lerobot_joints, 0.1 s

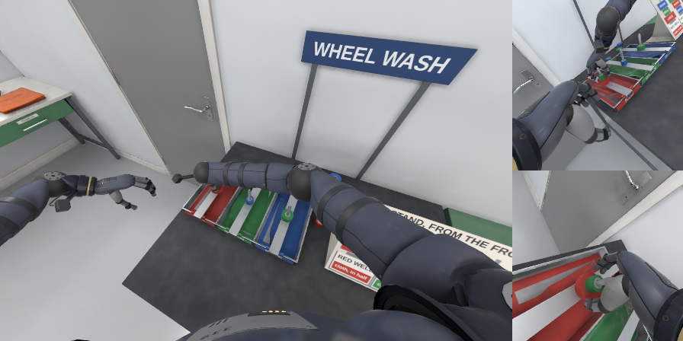R joints 64 -6 -93 57 30 -68 76, 602 103 88, 0 -8 -100, 100 3 0, 61, tips 14 9 125, 24 85 126, 6 85 125, -10 41 62, -21 40 56. L joints 42 64 -55 75 130 -64 -70, 504 343 166, -10 -34 -93, -50 83 -25, 60, tips 15 -9 124, 21 -84 125, 4 -84 125, -13 -84 122, -27 -86 109. Torso joints 848. Base. Head -8 50. Camera 127 -10 715, 64 -9 -77, -14 -99 0
{"right_j1.pos": 64.0, "right_j2.pos": -6.4, "right_j3.pos": -93.1, "right_j4.pos": 56.8, "right_j5.pos": 29.8, "right_j6.pos": -67.5, "right_j7.pos": 75.8, "right_grip.pos": 64, "right_thumb_x.pos": 14.3, "right_thumb_y.pos": 8.8, "right_thumb_z.pos": 124.6, "right_index_x.pos": 24.0, "right_index_y.pos": 84.7, "right_index_z.pos": 125.6, "right_middle_x.pos": 5.7, "right_middle_y.pos": 84.9, "right_middle_z.pos": 125.4, "right_ring_x.pos": -10.1, "right_ring_y.pos": 41.2, "right_ring_z.pos": 62.3, "right_little_x.pos": -21.5, "right_little_y.pos": 39.5, "right_little_z.pos": 56.4, "left_j1.pos": 42.0, "left_j2.pos": 64.4, "left_j3.pos": -54.9, "left_j4.pos": 74.8, "left_j5.pos": 129.7, "left_j6.pos": -64.0, "left_j7.pos": -69.7, "left_grip.pos": 63, "left_thumb_x.pos": 14.6, "left_thumb_y.pos": -9.0, "left_thumb_z.pos": 124.0, "left_index_x.pos": 21.3, "left_index_y.pos": -84.2, "left_index_z.pos": 125.0, "left_middle_x.pos": 4.3, "left_middle_y.pos": -84.0, "left_middle_z.pos": 125.2, "left_ring_x.pos": -12.7, "left_ring_y.pos": -84.5, "left_ring_z.pos": 121.7, "left_little_x.pos": -27.1, "left_little_y.pos": -86.4, "left_little_z.pos": 108.7, "t1.pos": 848.1, "forward.pos": 0.0, "left.pos": 0.0, "turn_left.pos": 0.0, "pan.pos": -7.9, "tilt.pos": 50.0}

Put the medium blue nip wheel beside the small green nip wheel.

{"right_j1.pos": 64.0, "right_j2.pos": -6.4, "right_j3.pos": -93.1, "right_j4.pos": 56.8, "right_j5.pos": 29.8, "right_j6.pos": -67.5, "right_j7.pos": 75.8, "right_grip.pos": 65, "right_thumb_x.pos": 15.4, "right_thumb_y.pos": 8.4, "right_thumb_z.pos": 124.7, "right_index_x.pos": 24.0, "right_index_y.pos": 85.6, "right_index_z.pos": 125.5, "right_middle_x.pos": 6.7, "right_middle_y.pos": 85.2, "right_middle_z.pos": 125.5, "right_ring_x.pos": -10.1, "right_ring_y.pos": 41.9, "right_ring_z.pos": 63.7, "right_little_x.pos": -21.5, "right_little_y.pos": 39.5, "right_little_z.pos": 59.1, "left_j1.pos": 42.0, "left_j2.pos": 64.4, "left_j3.pos": -54.9, "left_j4.pos": 74.8, "left_j5.pos": 129.7, "left_j6.pos": -64.0, "left_j7.pos": -69.7, "left_grip.pos": 62, "left_thumb_x.pos": 14.6, "left_thumb_y.pos": -9.1, "left_thumb_z.pos": 124.0, "left_index_x.pos": 21.3, "left_index_y.pos": -84.3, "left_index_z.pos": 124.9, "left_middle_x.pos": 4.4, "left_middle_y.pos": -84.1, "left_middle_z.pos": 125.2, "left_ring_x.pos": -12.6, "left_ring_y.pos": -83.8, "left_ring_z.pos": 121.7, "left_little_x.pos": -27.1, "left_little_y.pos": -85.6, "left_little_z.pos": 109.3, "t1.pos": 848.1, "forward.pos": 0.2, "left.pos": 0.0, "turn_left.pos": 0.0, "pan.pos": -7.9, "tilt.pos": 50.0}
